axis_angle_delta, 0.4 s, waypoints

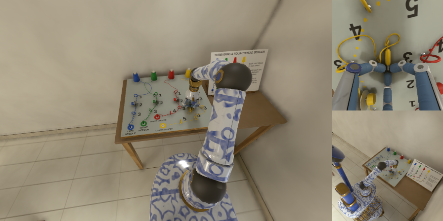R 548 -88 781, -6 2 -100, 66 75 -3, 12, tips 0 -14 133, 12 7 132, -12 7 132. Base. Head -6 51. Camera 15 142 1426, 62 -7 -78, -11 -99 0

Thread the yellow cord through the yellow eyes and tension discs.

gripper: 0.0; thumb: 0.0 0.9 0.0; index: -0.7 -0.3 0.0; middle: 0.7 -0.3 0.0
base: 0.0 0.0 0.0
head: 0.1 0.0
